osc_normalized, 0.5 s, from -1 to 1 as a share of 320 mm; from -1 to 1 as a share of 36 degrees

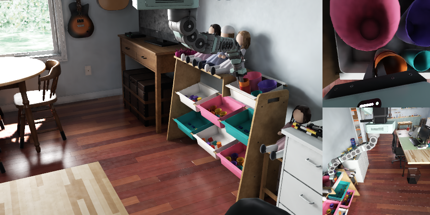R 670 433 835, 28 1 -96, 46 -88 12, 9. Base. Camera -348 -1822 1632, 17 91 -37, 98 -19 -1

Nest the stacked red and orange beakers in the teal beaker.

[-0.028, -0.007, 0.121, 0.007, 0.011, -0.042, 0.88, 0.000, 0.000, 0.000]
